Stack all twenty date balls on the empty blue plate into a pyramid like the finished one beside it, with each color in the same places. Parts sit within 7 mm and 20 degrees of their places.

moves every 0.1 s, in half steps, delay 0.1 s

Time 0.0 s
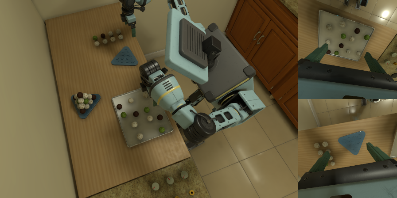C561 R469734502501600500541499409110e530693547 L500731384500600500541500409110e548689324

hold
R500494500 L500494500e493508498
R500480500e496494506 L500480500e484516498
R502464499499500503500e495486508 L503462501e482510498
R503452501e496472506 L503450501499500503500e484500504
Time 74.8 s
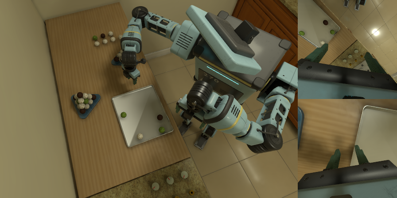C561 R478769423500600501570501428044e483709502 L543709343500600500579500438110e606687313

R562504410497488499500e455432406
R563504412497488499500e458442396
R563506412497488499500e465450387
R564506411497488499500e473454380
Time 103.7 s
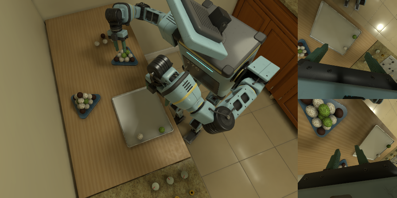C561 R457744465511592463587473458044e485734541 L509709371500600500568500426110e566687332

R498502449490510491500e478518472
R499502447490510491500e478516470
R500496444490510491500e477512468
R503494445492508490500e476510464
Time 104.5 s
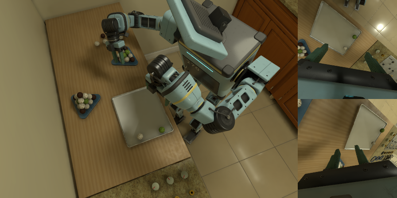C561 R457743442518585451575456451044e474738526 L509709371500600500568500426110e566687332

R513492446498502490500
R519492448500500489500
R524492450503498490500e475494456
R526492451505496492500e473488457
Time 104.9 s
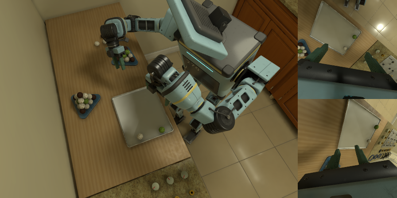C561 R460741430524584451571451450044e468737516 L509709371500600500568500426110e566687332

R525490454506496493500e474486454
R526488456506496493500e476484454
R527486460509496495500e476478454
R526488462511494496500e476474454
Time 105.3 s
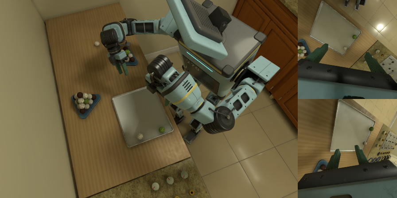C561 R467738419530585457570450450044e462733506 L509709371500600500568500426110e566687332

R523488465511496500500e478470455
R524486467511498502500e482466458
R523488470511498502500e482464460
R520488473512498504500e483462462
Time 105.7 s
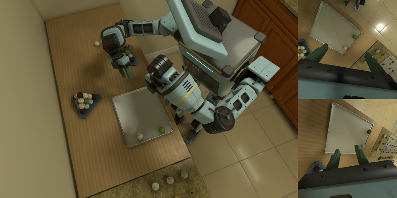C561 R472735412531589466572455447044e458726496 L509709371500600500568500426110e566687332

R517488476513500506500e486460465
R514486480513500506500e489456466
R513488482513500506500e490456469
R509490486514502508500e493458471
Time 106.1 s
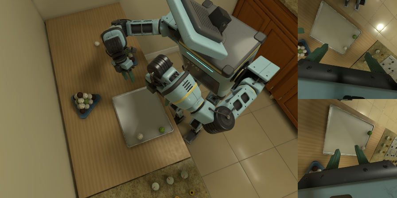C561 R475733407527593476574464443044e455717489 L509709371500600500568500426110e566688332

R506488489512504510500e495456476
R505488492512504510500e497456475
R503490492512504510500e498458477
R502490493510506509500e500458483
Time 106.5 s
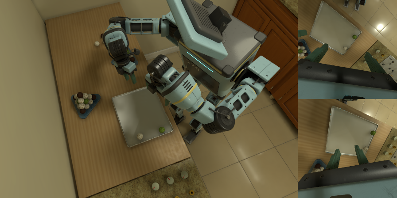C561 R476731405519597485574476438044e454708483 L509709371500600500568500426110e566688332

R500490496510506509500e501458487
R499490496510506509500e502462484
R497490499510506509500e503466486
R496492500508506510500e504466488
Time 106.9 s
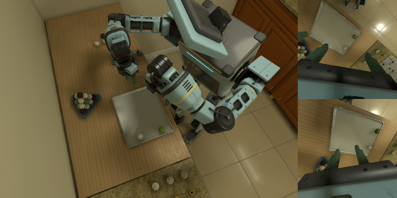C561 R476729404512599492573486433044e454699480 L509709371500600500568500426110e566687332

R494490500508506510500e503468492
R494492500507506508500e503474492
R496492501505506509500e504476494
R496494501505504507500e504478499
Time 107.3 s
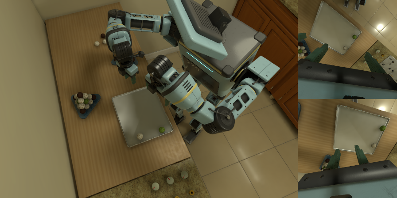C561 R475727404504600497570494429044e455693479 L509709371500600500568500426110e566687332

R496494501504504505500
R496494501504504505500
R496494501e504484499
R498496501501502504500
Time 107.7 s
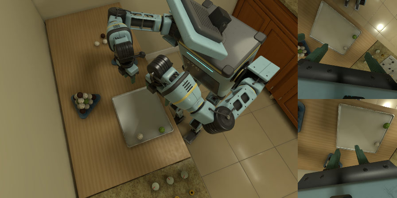C561 R474726405501600499569499427044e456690478 L509709371500600500568500426110e566687332

R498498501
hold
hold
hold
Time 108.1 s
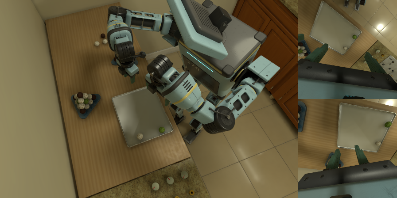C561 R474725405500600500568500427044e456689478 L509709371500600500568500426110e566687332

R503500497 L505500496
R516506481500492500500 L533500474e540482470
R534512461502482499500 L563500452e582464445
R551526444502474499500 L579498438e598458443
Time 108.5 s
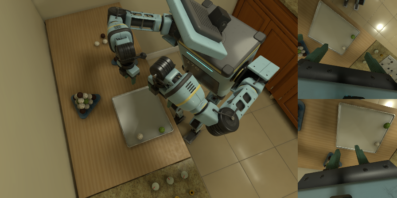C561 R479727399500600500574500433044e457689473 L518709364500600500568500426110e575684326

R559542437500470500500 L581498437e605458451
R560558434498468501500 L578498440e609456460
R559568435500466500500 L577500443e611462470
R557572437500466500500 L578500442e603482473
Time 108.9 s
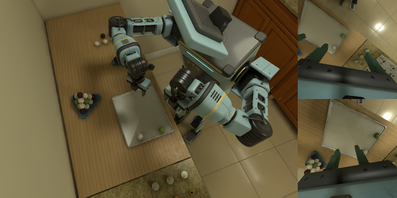C561 R490738387500600500587500451044e459693457 L533709353500600500567500426110e598674317

R558576439500468500500 L580502439
R555568436498468501500 L578494440
R554580441500466500500 L578504440e595510485
R552578441500466500500 L576500441e594504494
